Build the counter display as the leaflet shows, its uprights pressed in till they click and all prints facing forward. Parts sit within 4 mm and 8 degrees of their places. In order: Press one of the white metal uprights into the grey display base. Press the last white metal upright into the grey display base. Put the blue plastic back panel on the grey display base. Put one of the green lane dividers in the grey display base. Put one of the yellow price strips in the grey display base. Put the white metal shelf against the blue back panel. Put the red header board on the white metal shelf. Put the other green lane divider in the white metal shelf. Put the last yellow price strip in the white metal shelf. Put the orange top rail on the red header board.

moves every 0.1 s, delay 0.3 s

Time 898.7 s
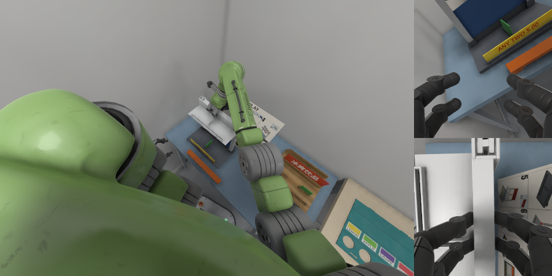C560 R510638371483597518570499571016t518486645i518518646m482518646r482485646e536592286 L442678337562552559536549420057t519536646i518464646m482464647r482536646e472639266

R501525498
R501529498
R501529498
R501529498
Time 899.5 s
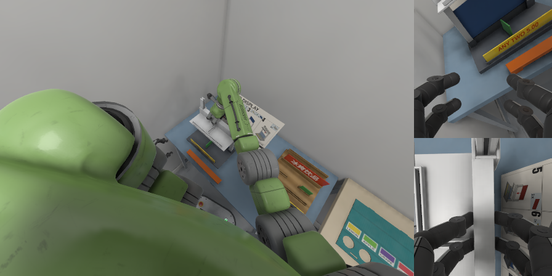C560 R510657371483597518570499571016t518486645i518518646m482518646r482485646e536599284 L442678337562552559536549420057t519536646i518464646m482464647r482536646e472639266

R501507498
hold
hold
hold
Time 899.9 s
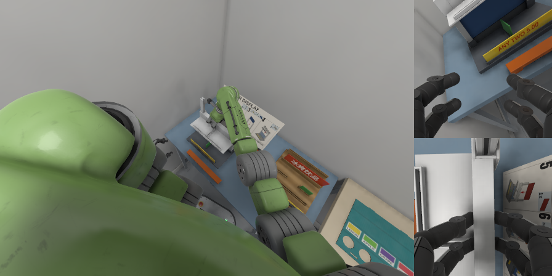C560 R510664371483597518570499571016t518485645i518518646m482517646r482485646e536602284 L442678337562552559536549420057t519536646i518464646m482464647r482536646e472639266

R501500498t500519491i500469484m500469484r500529485
Rt500500501i500499500m500499500r500501500
Rt500499500i500501500m500501500r500499500
Rt500499500i500501500m500501500
Rt500499499i500501500m500501500r500499500
Rt500498500i500501500m500501500r500499500
Rt500491500i500508500m500508500r500489500
Rt500489500i500510500m500510500r500486499
